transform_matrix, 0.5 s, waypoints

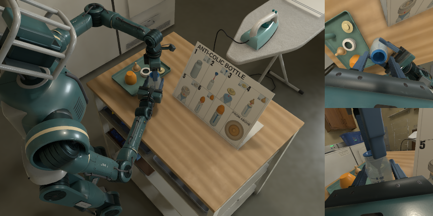R 490 202 94, 55 83 0, 83 -55 0, 60. L 485 193 149, 0 0 -100, -23 -97 0, 58. Base. Camera 189 -755 1185, 20 57 -80, 94 -34 0
right matrix: 0.002 0.834 0.551 0.490 0.000 -0.551 0.834 0.202 1.000 -0.002 -0.001 0.094; gripper: 0.060
left matrix: 0.974 -0.228 -0.004 0.485 -0.228 -0.974 0.005 0.193 -0.005 -0.004 -1.000 0.149; gripper: 0.058
base: 0.000 0.000 0.000

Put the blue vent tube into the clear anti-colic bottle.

right matrix: 0.002 0.834 0.551 0.490 0.000 -0.551 0.834 0.202 1.000 -0.001 -0.001 0.094; gripper: 0.050
left matrix: 0.967 -0.256 -0.004 0.489 -0.256 -0.967 0.005 0.212 -0.005 -0.004 -1.000 0.186; gripper: 0.037
